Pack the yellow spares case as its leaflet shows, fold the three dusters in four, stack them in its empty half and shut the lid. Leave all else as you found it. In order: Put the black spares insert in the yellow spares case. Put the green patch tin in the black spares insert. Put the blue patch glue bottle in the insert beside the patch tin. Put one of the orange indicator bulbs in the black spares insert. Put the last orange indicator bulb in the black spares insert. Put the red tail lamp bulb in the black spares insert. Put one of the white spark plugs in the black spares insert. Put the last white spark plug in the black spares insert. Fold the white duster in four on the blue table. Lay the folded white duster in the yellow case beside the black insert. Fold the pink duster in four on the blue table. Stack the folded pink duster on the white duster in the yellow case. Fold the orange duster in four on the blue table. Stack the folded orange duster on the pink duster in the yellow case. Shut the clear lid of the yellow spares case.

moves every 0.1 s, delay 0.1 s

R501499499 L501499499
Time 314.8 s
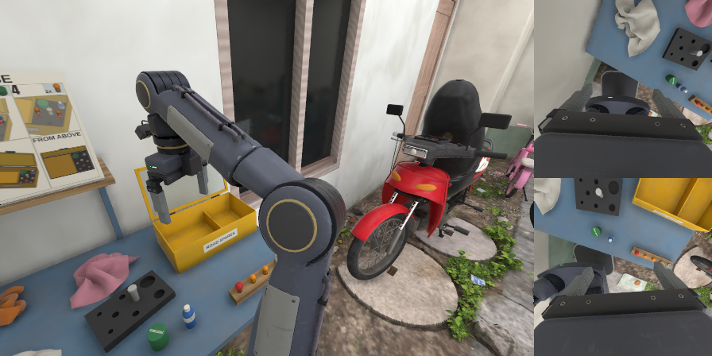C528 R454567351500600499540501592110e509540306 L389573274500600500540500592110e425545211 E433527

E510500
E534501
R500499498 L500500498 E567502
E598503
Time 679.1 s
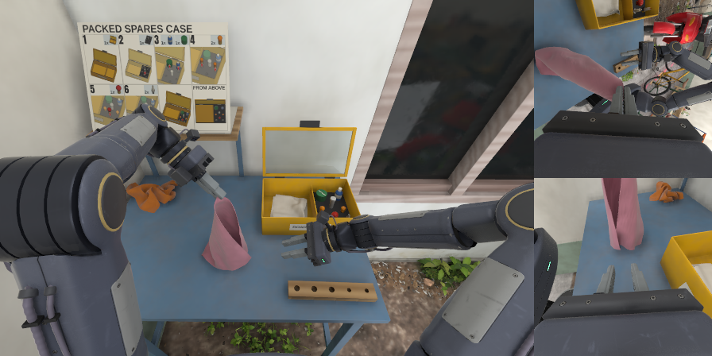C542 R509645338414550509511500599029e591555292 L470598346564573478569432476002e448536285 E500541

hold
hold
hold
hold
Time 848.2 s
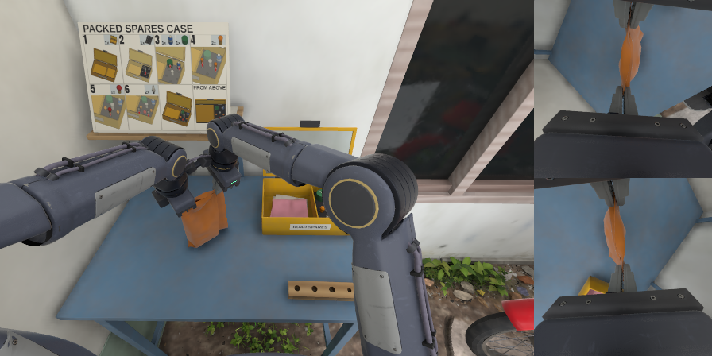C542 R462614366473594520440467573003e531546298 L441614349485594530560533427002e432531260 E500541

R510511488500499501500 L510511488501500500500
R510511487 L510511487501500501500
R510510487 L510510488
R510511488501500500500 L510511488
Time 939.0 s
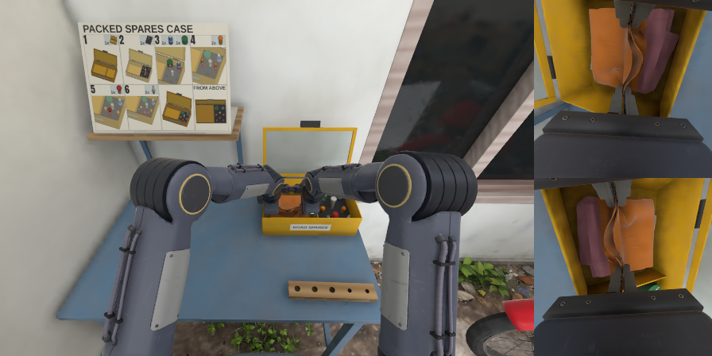C542 R530654386493592539501461592003e551550304 L504654386508592538499539408003e462556310 E500541

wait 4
R500499499
hold
hold
R500502499 L500502499
R500504499 L500504499
R500506500 L499505500
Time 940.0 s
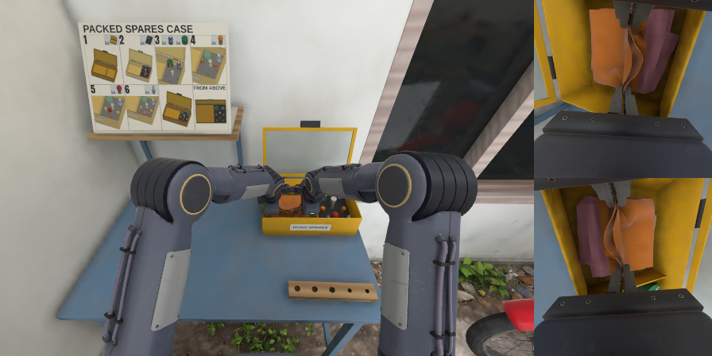C542 R530655386493592539501461592003e551550305 L504655386509592539499539408003e462556310 E500541

R500505500500500500516 L499505500500500500516
L499503499
R500500499
L500499499
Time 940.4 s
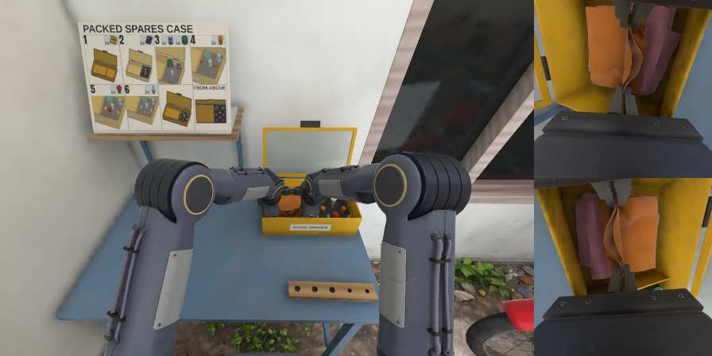C542 R531657386493592539501461592017e551551306 L503657386508592539499539408003e462557310 E500541

hold
hold
hold
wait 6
R499498496 L499498497499500500500
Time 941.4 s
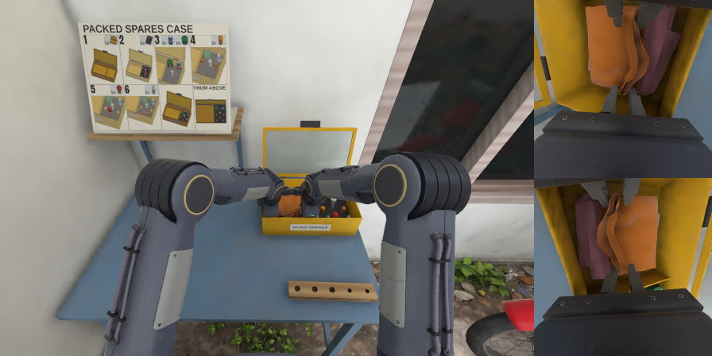C542 R531657386493592539501461592019e551551306 L504657386508592539499539408019e463557311 E500541

R499497494499500500500 L499497494
R500496493 L500497492499500500500
R500496493499500500500 L500497493499500500500
R500494495498500500500 L500494495498500500500
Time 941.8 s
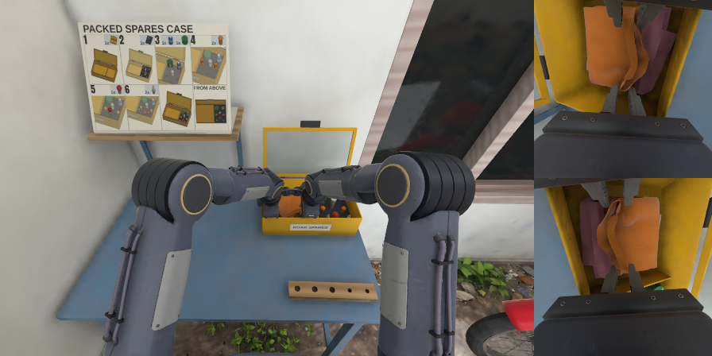C542 R530656384493592538501462593019e551550304 L504656384508592537499538407019e462556310 E500541

R500491497 L500490496
R500489497499500500500 L499488497499500500500
R499488497498500500500 L500488497498500500500
R499488498498500500500 L500489498498500500500
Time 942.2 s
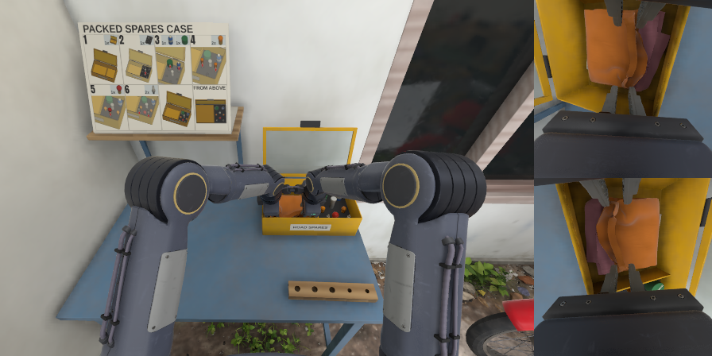C542 R531652383493593535501465594019e552548302 L503652383508593535499535406019e460554308 E500541

R500488498498500500500 L499489498498500500500
R500486498498500500500 L499485498498500500500
R500483499498500500500 L500482500498500500500
R500481500498500500500 L500481501498500500500
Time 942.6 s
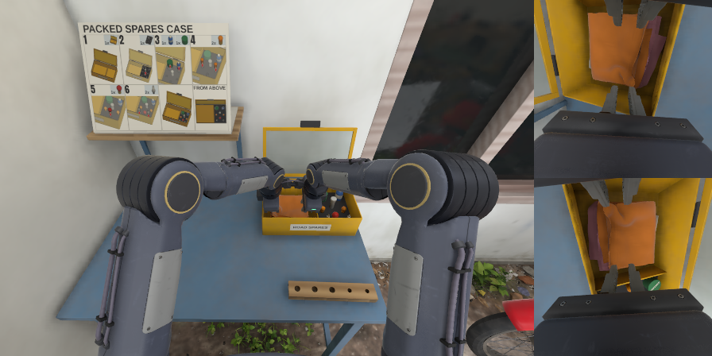C542 R531646382493594532501468595019e554546300 L503646383508594532499532405019e458553307 E500541

R499481501498500500500 L500482501498500500500
R499482501498500500500 L500482500498500500500
R500482500497500500500 L500481500498500500500
R500481500497500500500 L499481501498500500500
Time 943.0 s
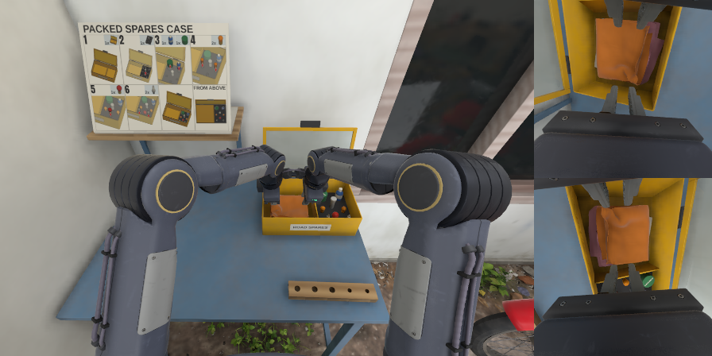C542 R530638383493595529501471596019e554545299 L504638383508595529499529404019e457552307 E500541

R500481501498500500500 L499481501497500500500
R499482501498500500500 L500482500497500500500
R499482500498500500500 L500483500498500500500
R500489499 L500490500
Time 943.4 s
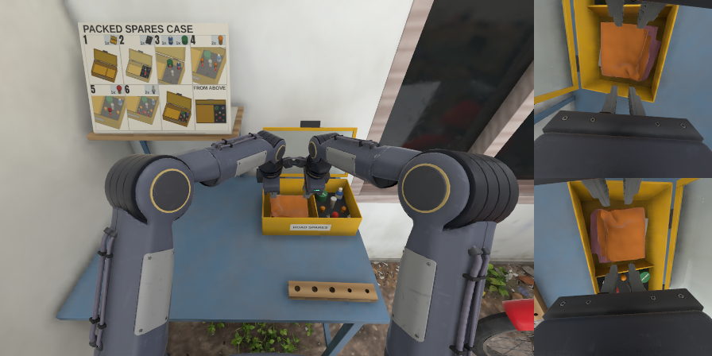C542 R530630384492596525501475597019e555545298 L504630384508596525499525403019e456552307 E500541

L500496499
hold
hold
R500497500500501501500 L495497497
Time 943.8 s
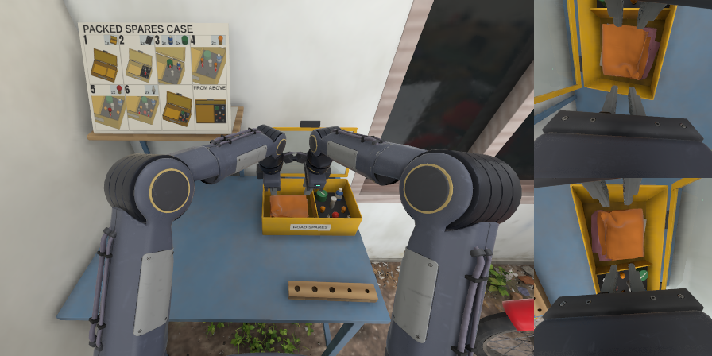C542 R530629384492597525501475597019e555545298 L504629384508597525499525403019e456552306 E500541

R500495500501502501505 L491495495500500500503
R500492500502504502500 L486493494
R500490500502504503509 L483491492500500500505
R501490500502504503500 L481490491
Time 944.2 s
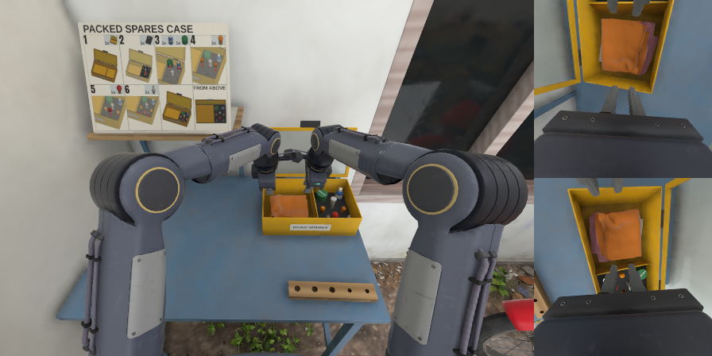C542 R531626384491596527506473596020e556544296 L498626382508597525499525403019e452549304 E500541

R501490501502505503512 L481490490500500500507
R501490501502505503500 L481490491
R501490500502505503504 L481490491
R501490500502505504500 L481490491
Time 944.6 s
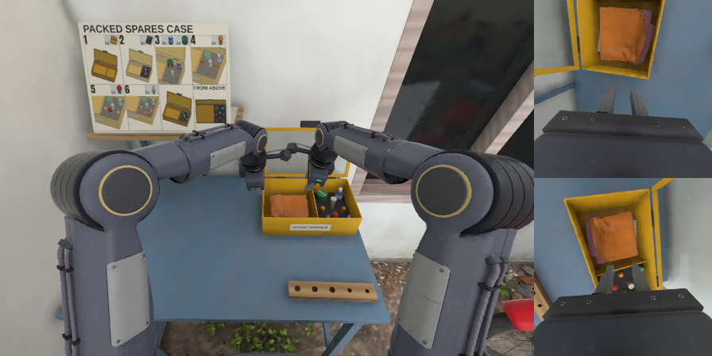C542 R531622385488594531515471595036e557542294 L490622378508597525499525403026e445544299 E500541

R501489501502504504504 L481490491500500500504
R501489501502504503500 L481491491
R501490501503505503506 L481491491500500500503
R500489505504508505500 L482493489499501501500
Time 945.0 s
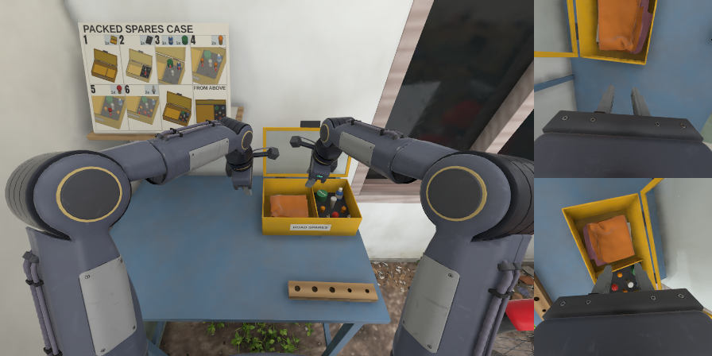C542 R532617386486593535523469592046e558541291 L482618375509596525499525403033e440541293 E500541

R500487509505511508505 L483496488499503501500
R501486511505512509500 L484498487499503501500
R502486511505512509506 L484498487499503501505
R501485511506512508500 L484497487499503501500
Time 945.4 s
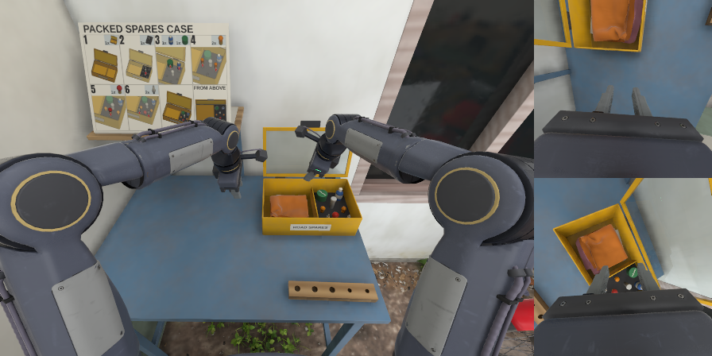C542 R532612391481588544543467584057e559540290 L474617370508597523494524403038e435539289 E500541

R501486511506512508506 L484498487499503501503
R500486510506512509500 L484498487499503501500
R501486511506512509505 L483497488499503501503
R501486511505512508500 L484497487499503501500
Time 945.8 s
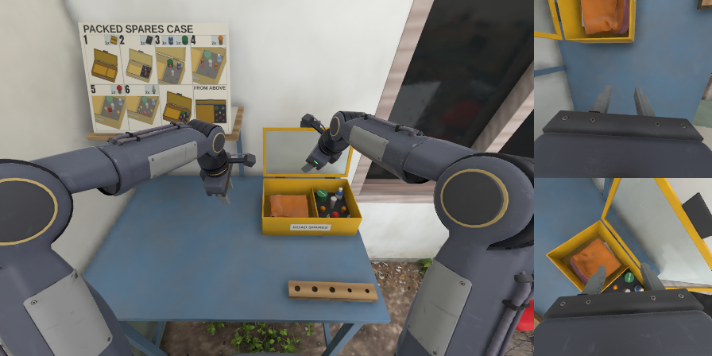C542 R533606396480581556562467571068e559539288 L467616365508597522489522403044e430538283 E500541

R501486511505512508506 L484498487499503501503
R501485511506513509500 L483498487498503502500
R501485510506512508506 L484498487498503502503
R502486510505512508500 L484498488499503501500
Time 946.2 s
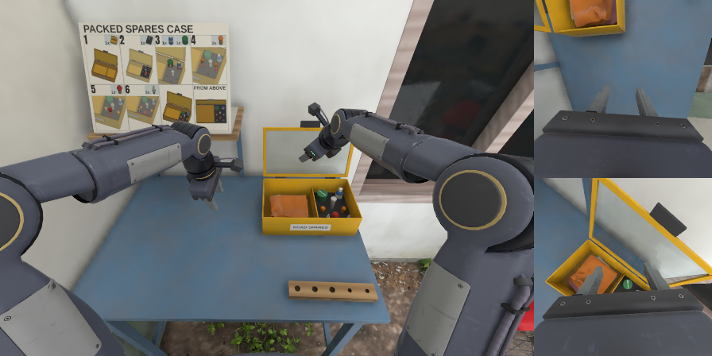C542 R533600401482573566578470555080e558539287 L460615359507598519484520403050e427536278 E500541

R502486511505512508503 L484498487499503501503
R502488512506511508500e488500501 L484499485499503501500
R501490512506511508504e487501503 L484501484499503501504
R501491513505511508500 L483501483499503501500
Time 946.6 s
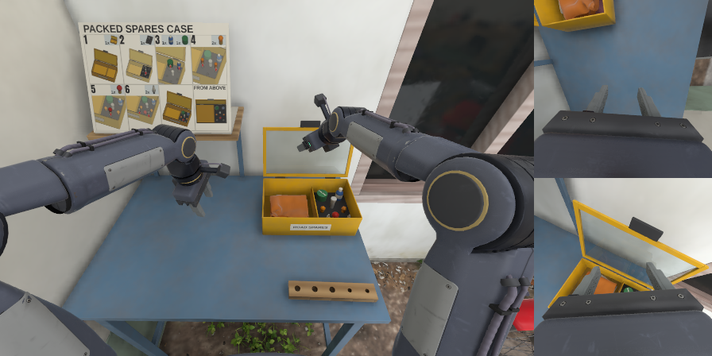C542 R534595407485566574590477538087e553538287 L453615353506598517479518404057e423535272 E500541

R502490514505511508503 L483501483499503501504
R502491514505511508500 L483502483499503501500
R502491513505511507503 L483502483499503501504
R502491512505511507500 L483501483499502501500
